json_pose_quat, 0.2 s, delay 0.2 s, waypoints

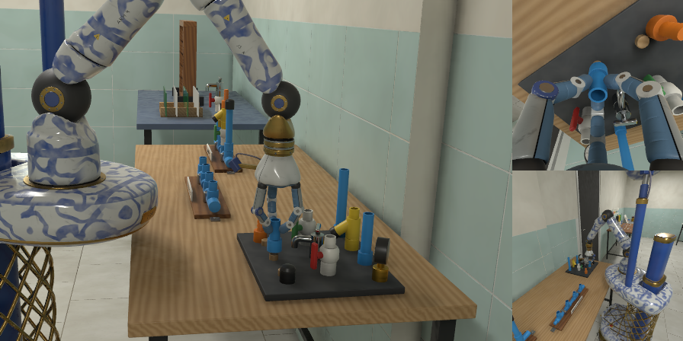R 478 94 846, -1 1 -100, 54 84 0, 16, tips 0 -16 146, 14 9 146, -14 8 146. Base. Camera 788 -1055 1259, -29 93 -25, 95 30 3
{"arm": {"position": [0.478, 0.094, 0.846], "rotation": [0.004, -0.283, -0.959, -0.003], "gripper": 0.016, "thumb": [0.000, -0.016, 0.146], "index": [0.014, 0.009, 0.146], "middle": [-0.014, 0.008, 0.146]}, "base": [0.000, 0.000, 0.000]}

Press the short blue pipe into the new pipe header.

{"arm": {"position": [0.445, 0.138, 0.907], "gripper": 0.001, "thumb": [0.000, -0.003, 0.140], "index": [0.000, 0.000, 0.138], "middle": [0.000, 0.000, 0.138]}}
